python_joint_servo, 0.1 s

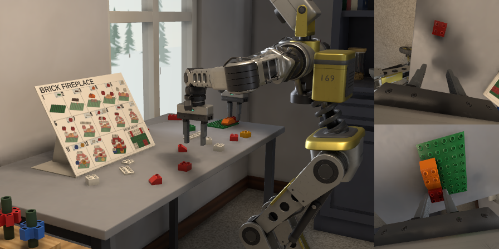R joints 94 55 -111 111 -95 72 -25, 403 -237 32, 0 0 -100, 99 -16 0, 30. L joints 118 92 -128 132 -97 84 130, 290 350 72, 0 0 -100, 100 -1 0, 50. Torso joints 310. Base. Camera -439 1731 479, 47 -86 -22, -88 -48 0
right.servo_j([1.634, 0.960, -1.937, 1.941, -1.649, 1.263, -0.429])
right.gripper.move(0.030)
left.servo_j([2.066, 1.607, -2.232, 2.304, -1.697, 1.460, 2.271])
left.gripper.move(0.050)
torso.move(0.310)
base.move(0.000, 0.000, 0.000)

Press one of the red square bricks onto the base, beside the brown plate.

right.servo_j([1.623, 0.959, -1.943, 1.937, -1.659, 1.250, -0.429])
right.gripper.move(0.021)
left.servo_j([2.067, 1.606, -2.231, 2.303, -1.696, 1.461, 2.271])
